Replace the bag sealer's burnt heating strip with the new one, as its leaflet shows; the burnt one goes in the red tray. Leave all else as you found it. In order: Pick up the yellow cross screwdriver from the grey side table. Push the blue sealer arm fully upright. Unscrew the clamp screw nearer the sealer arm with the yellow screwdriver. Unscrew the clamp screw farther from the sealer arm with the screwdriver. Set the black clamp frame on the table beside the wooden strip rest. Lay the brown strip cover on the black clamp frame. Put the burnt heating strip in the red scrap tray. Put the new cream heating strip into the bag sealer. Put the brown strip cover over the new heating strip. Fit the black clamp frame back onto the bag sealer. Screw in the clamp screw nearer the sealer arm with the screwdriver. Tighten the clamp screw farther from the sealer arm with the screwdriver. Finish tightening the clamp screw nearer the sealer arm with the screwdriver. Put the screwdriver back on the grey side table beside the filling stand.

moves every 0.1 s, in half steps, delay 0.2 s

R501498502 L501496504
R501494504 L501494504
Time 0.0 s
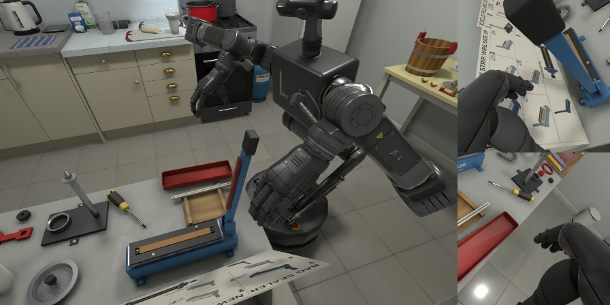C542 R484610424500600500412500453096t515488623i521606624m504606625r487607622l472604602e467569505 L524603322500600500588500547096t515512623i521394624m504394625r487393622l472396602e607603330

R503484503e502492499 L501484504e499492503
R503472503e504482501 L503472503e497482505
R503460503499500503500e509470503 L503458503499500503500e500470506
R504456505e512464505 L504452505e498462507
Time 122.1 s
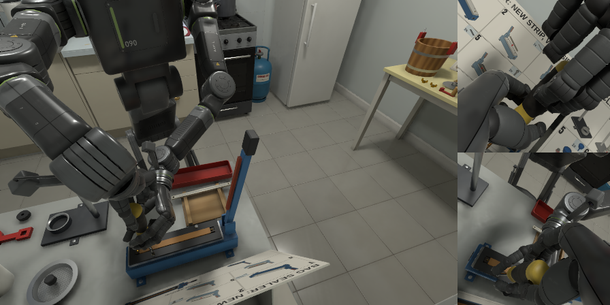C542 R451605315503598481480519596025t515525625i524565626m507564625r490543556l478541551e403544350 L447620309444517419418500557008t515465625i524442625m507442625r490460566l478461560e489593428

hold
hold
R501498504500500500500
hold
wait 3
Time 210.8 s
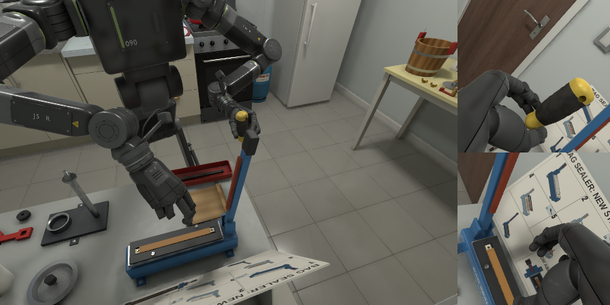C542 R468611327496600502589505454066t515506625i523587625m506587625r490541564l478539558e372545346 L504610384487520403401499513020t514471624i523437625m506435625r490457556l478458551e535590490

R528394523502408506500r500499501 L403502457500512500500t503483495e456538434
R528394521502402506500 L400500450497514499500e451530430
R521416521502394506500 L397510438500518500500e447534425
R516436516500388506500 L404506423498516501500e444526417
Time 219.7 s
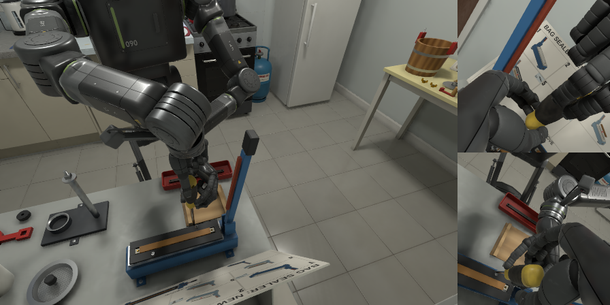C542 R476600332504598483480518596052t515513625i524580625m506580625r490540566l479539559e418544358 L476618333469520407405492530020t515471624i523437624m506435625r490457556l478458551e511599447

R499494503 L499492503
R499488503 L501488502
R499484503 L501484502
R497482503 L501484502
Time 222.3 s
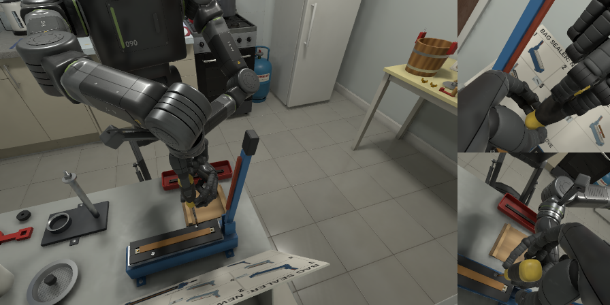C542 R476599333504599483480517597052t515513625i524580625m506580625r490540566l479539559e419544358 L476618334470519406405497530020t514471624i523437624m506435625r490457556l478458551e511599447

R497490503 L498490501
R497492503 L498490501
hold
R499496503
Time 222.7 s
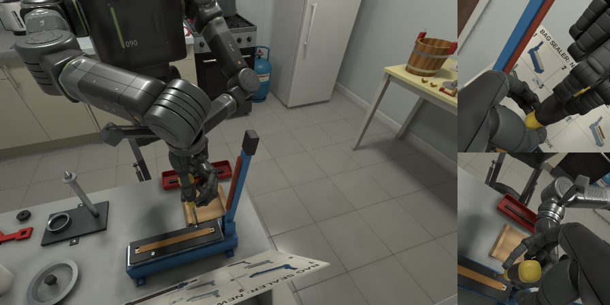C542 R476598333504599483480517597052t515513625i524580625m506580625r490540566l479539559e418543358 L476617333470519406405497530020t514471624i523437624m506435625r490457556l478458551e511599447

hold
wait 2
Lt502483495i500506499
hold
hold
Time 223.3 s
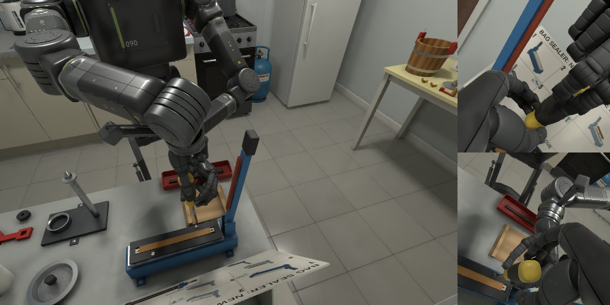C542 R476598333504599483480517597052t515513625i524580625m506580625r490540566l479539559e418543358 L476617333470519406405497530020t514471624i523437625m506435625r490457556l478458551e511599447

L497498503
L495498504
L493498504
L492498502
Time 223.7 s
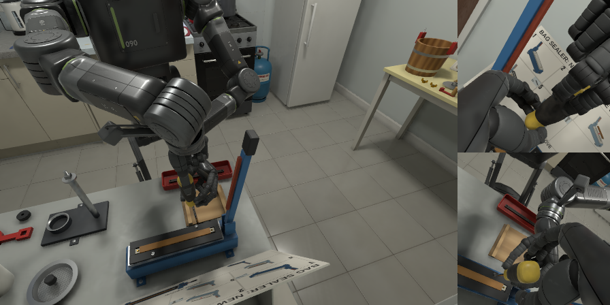C542 R476598333504599483480517597052t515513625i524580625m506580625r490540566l479539559e418543358 L476617334470519406405497530020t514471624i524437625m506435625r490457556l478458551e511599447

hold
hold
hold
hold
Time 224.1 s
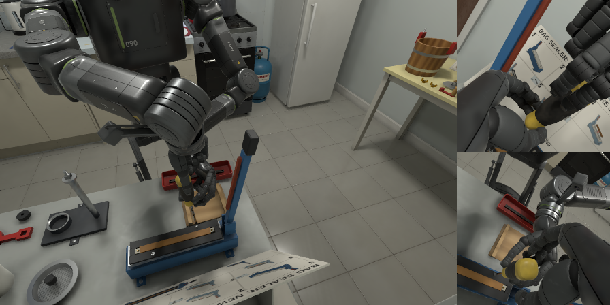C542 R476598333504599483480517597052t515513625i524580625m506580625r490540566l479539559e419543358 L475617334470519406405497530020t514471624i524437625m506435625r490457556l478458551e510599447

L500498500
Lt503483495
L497496499
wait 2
L501498502
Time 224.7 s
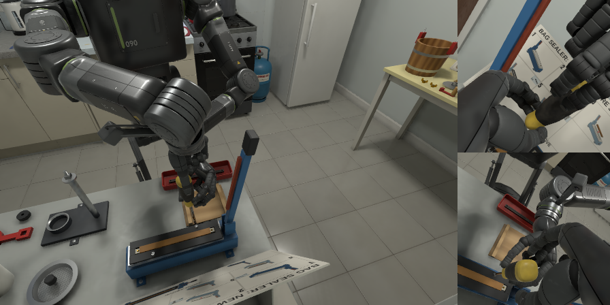C542 R476598333504599483480517597052t515513625i524580625m506580625r490540566l479539559e419543358 L475617333470519406405497530020t515471624i524437625m506435625r490457556l478458551e510599447

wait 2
L501498502
R499500503 L503498501
hold
L503498501
hold
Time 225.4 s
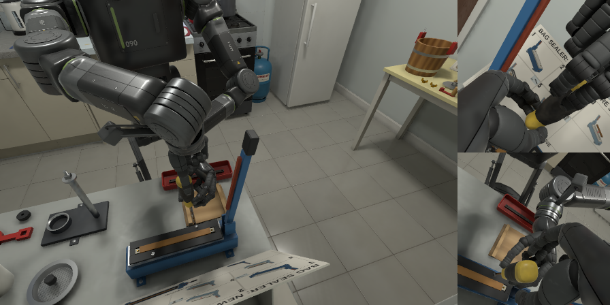C542 R476598333504599483480517597052t515513625i524580625m506580625r490540566l479539559e419543358 L475617333470519406405497530020t515471624i524437625m506435625r490457556l478458551e510599447

hold
hold
R497500503 L498498501
R497502503 L498500501
R497504503 L498504501
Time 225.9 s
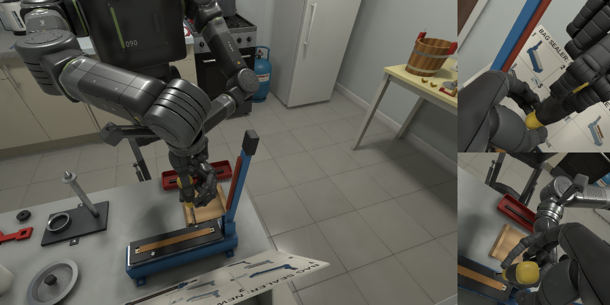C542 R476598333504599483480517597052t515513625i524580625m506580625r490540566l479539559e419543358 L475617333470519406405497530020t515471624i524437625m506435625r490457556l478458551e510599447

R499502503 L499506503e501496497
R499502503 L499504503
R499502503 L501500502
hold
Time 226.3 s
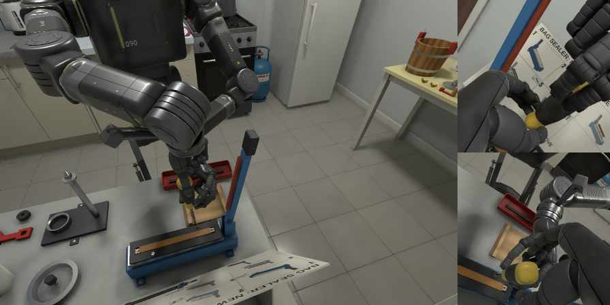C542 R476599333504599483480517597052t515513625i524580625m506580625r490540566l479539559e419544358 L475618333470519406405497530020t515471624i524437625m506435625r490457556l478458551e510599446

R499500503
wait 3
R496506501502500499500t500505500i500495500m500495500
R493516498
R492522496503500497500t500505500i500495500m500495500
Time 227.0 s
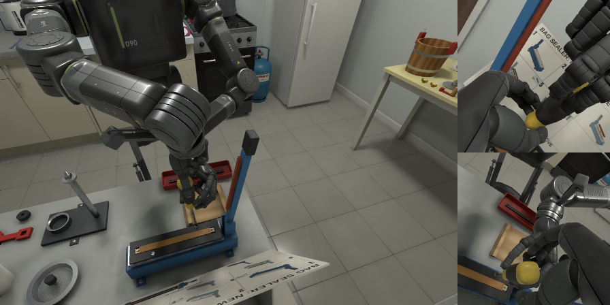C542 R476600332504599483480517597051t515514625i524580625m506580625r490540566l479539559e419544358 L475618333470519406405497530020t515471624i524437625m506435625r490457556l478458551e510599446

R493520498t500505500i500495500m500495500
R496512499501502497500i500495500m500495500
Rt500504500i500495500m500495500
Rt500505500i500495500m500495500
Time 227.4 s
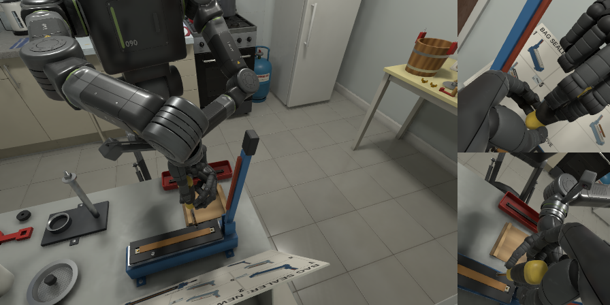C542 R475604332506599485481515597036t515521625i524572625m506572625r490540566l479539559e418547358 L475618333470519406405497530020t515471624i524437625m506435625r490457556l478458551e510599446

Rt500505500i500495500m500495500
R499498503500498500500t500505500i500495500m500498500
Rt500500499i500495500m500500499
Rt500504499i500498499m500497499
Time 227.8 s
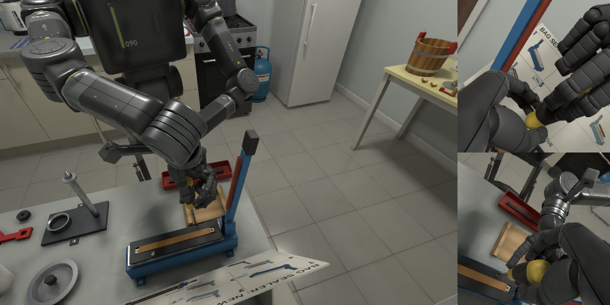C542 R475604332506599486481515597029t515524625i524567626m506569626r490540566l479539559e419547358 L475618333470519406405497530020t515471624i524437625m506435625r490457556l478458551e510599446

Rt501510498i499497499m500495499r500500499l500500499
Rt501513498i499496499m500494499r500500497l500500497
Ri499495499
Rt501510498m500494498r500500497
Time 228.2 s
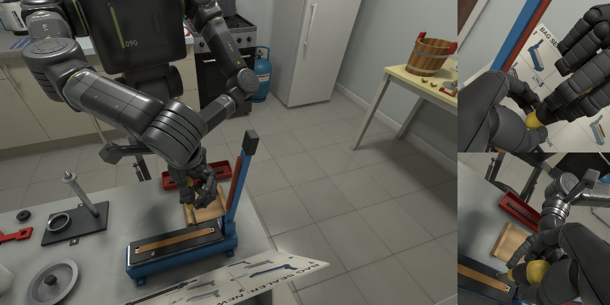C542 R475604331506599486481515597027t515525624i524566626m506568626r490540565l479539558e419547358 L475618333470519406405497530020t515471624i524437625m506435625r490457556l478458551e510599446

Rr500500497l501501498 Lt500491498i499504499m500504499
Rt501511497i499494498l501501498 Lt500501500i500501500m500501500
Rr500500497l501501498 L498500501i500499500m500499500
R499498504l500500498e504492501 L497500497t500501500i500498500m500498500
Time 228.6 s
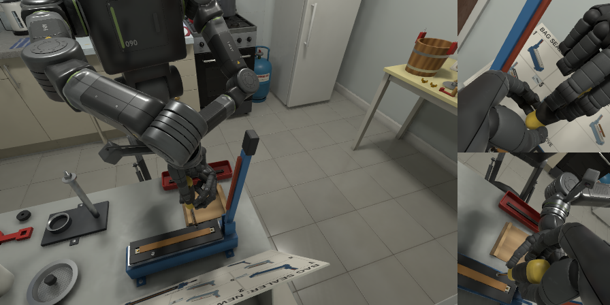C542 R475604331506599486481515597026t515526625i524566626m507568625r490540561l479540555e419547358 L475618333470519406405497530021t515472625i524437625m506435625r490457556l478458551e510599446

R501498508498500501500r500501497l500500498 L496500493497500499500t500501500i500498500
R503498510494500502500l500500498 L496500487497500497500
R503498510495500504500 L495502485497500497500i500498500r500501502l500501502
R503498510495500504500r500501498l500501499 L493500483497500497500r500501504l500501503
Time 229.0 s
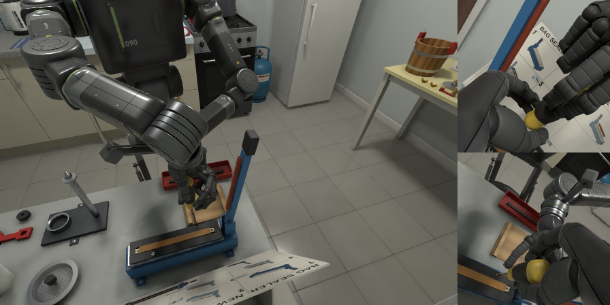C542 R475605332505599484480516597026t515526624i523566625m507568625r490541558l479540552e418546358 L475619331471519406404498530025t515474625i524435625m506433625r490457556l478458551e509599445

R503498510495500504500 L496500487r500503505l501502506
R502498508 L496500489497500499500r500501506l500501504
Rr499501499l500501499
R499498504 Lr500499503l500500502
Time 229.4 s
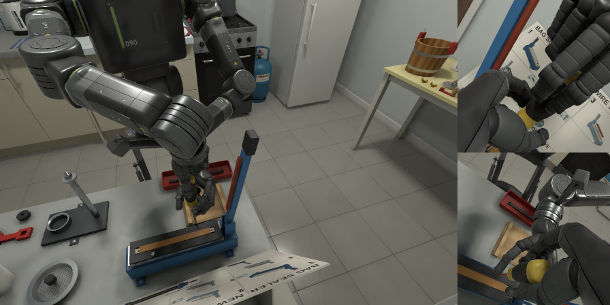C542 R476604333503598481480519596026t515526624i523566625m507568625r490542556l479541551e419545358 L474619328471517406405500530026t515474625i524433625m506433625r490460562l478460556e506599443

L501498502r500500502
Lr500500502
Ll501500501
R499500503498508501500t500513497i500494499m499493498r500501500 Lt500496500i500502500m500503500l501501502
R501504502497548499500t500515496i499493498m499492497 Lt500494500i500505500m500505500
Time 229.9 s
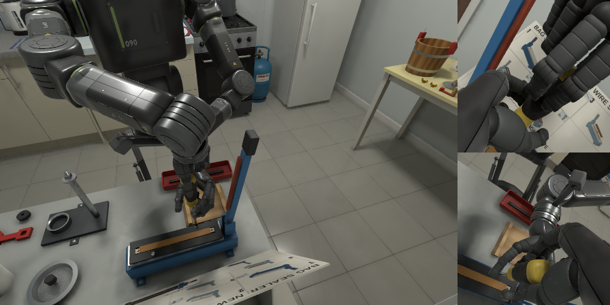C542 R476605334503598481480519596026t515526624i523566625m507568625r490542556l478542551e419545358 L474619328471517406405500530026t515474625i524433625m506433625r490459565l478460558e506599443

R501508502497592497500t500516496i499492498 Lt500494500
R500508500499620496500t501518495i499492498m500491497e407512458 Lt500494500i500505500m500505500
R497508499499626496500t502520494i499491497e398504461 Lt500498500m500502500
R499506498501626496500t502521494m500491497e402500470 Lt500494498i500503499m500503499l500500499
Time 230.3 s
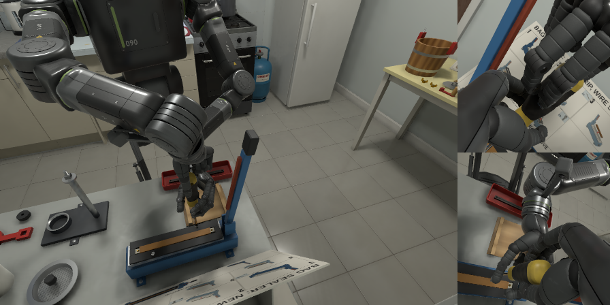C542 R476605334494598480530521593025t515526624i524565625m506567625r490543556l478542551e407547352 L474619328471517406405500530015t515468625i524438625m506438625r490459566l479461560e506599443

R499506498501622496500 Lt500498500i500502500m500502500l500499500
R500504500499614496500i499492498e430484484 Lt500495498i500502499m500502499l500500499
R500506500499608496500 Lt501490497i499505499m500505498r500500497l500500498
R498504501499604496500e458466492 Lt500501500i500501500m500501500r500501500l500500501
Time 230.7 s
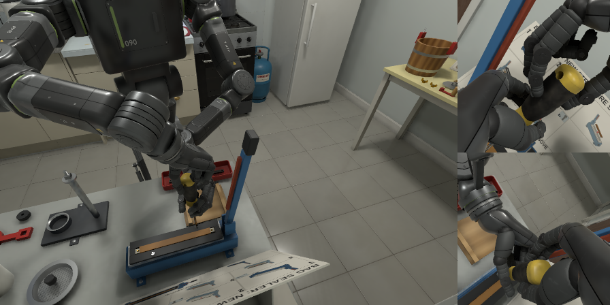C542 R476605333483598490589519541025t515526624i524565625m506567625r490543556l478542551e391545347 L474619327471517406405500530008t515463624i524441625m506441625r490459566l479461559e506598443

R498504501499600496500 Lt500499500l500500501
R496504501499598498500 Lt500495498i500501499m500502499r500500499l500500499
R498504501499598498500 Lt499504502i500499501m500499501r500500501l501500500
R498504501499600498500 Lt499505502l500500501
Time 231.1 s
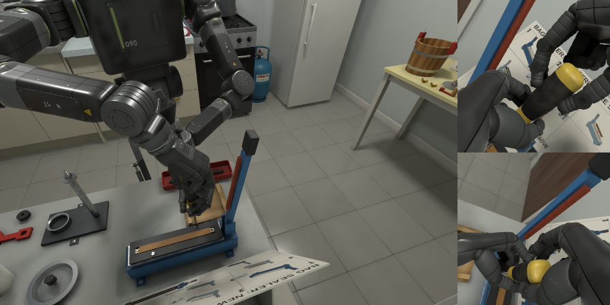C542 R476605334483598502595517474025t515526624i524565625m506567625r490543556l478542551e385538346 L474619328471517406404500530002t515460623i523443625m506443624r490460565l478461559e506599443

R498504501497606499500 Lt500507502
R496504501497616499500 Lt500502500
R496504501497622499500
R496504501499626498500 Lt500499500
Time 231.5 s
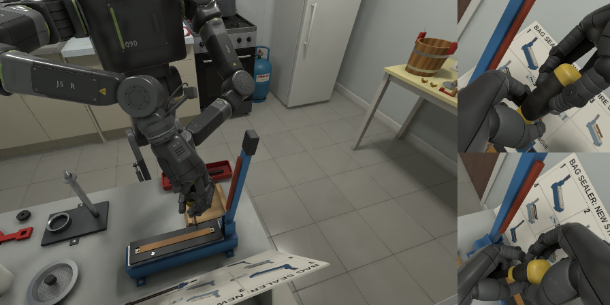C542 R476605333490599512554515417025t515526624i524565625m506567625r490543556l478542551e390535347 L474619327471517406404500530009t515466625i524442626m506442625r490460566l478461560e506599443

R496504501499628498500e579512519
R497504503499628498500
R497504505497628499500
R495504506497626499500e574528529
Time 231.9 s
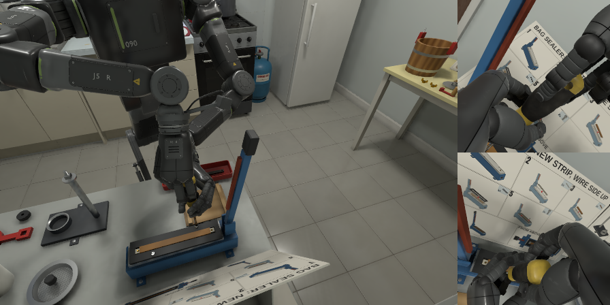C542 R476605333505599514472515405025t515526624i524565625m506567625r490543556l478542551e403537350 L474619328471517406404500530008t515465625i524442626m506442625r490460566l478461560e506599443

R496504508499628498500
R496504508499626498500e567524533
R498504507499608498500
R499504504500564500500
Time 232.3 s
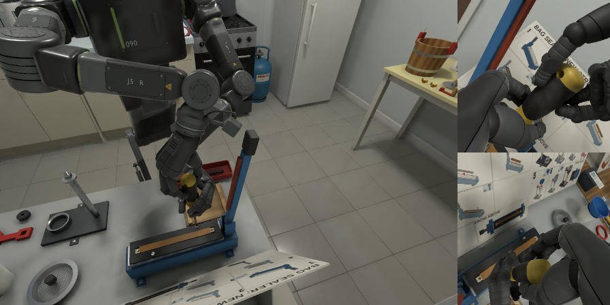C542 R476605333515599504410516459025t515526624i524565625m506567625r490543556l478542551e416542356 L474619328471517406404500530008t515465625i524442626m506442625r490460566l478461560e506599443

R497504503502524499500
hold
hold
R498498501500500500500
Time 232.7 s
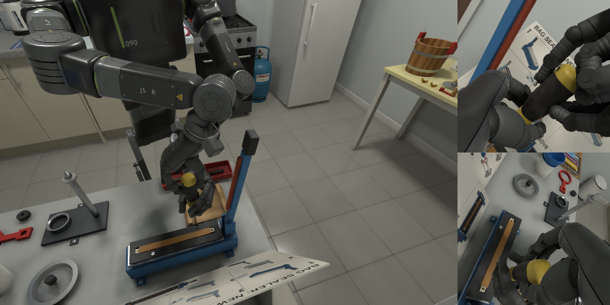C542 R476605333516599500402516487025t515526624i524565625m506567625r490543556l478542551e419544358 L474619328471517406405500530008t515465625i524442626m506442625r490460566l478461560e506599443

hold
Rt503520494i498490497
hold
hold
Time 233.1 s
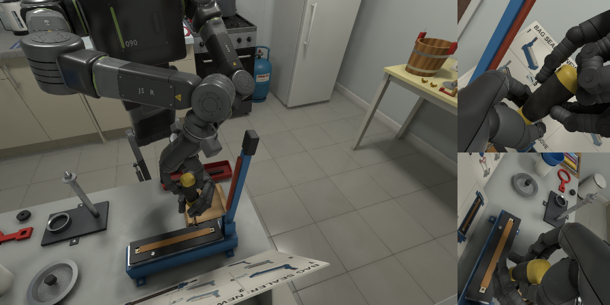C542 R476605333516599500402516487025t515526624i524565625m506567625r490543556l478542551e419544358 L474619328471517406405500530008t515465625i524442626m506442625r490460566l478461560e506599443

R499498503
hold
hold
hold
R499502503500498500500t501517496i499491498m500492498
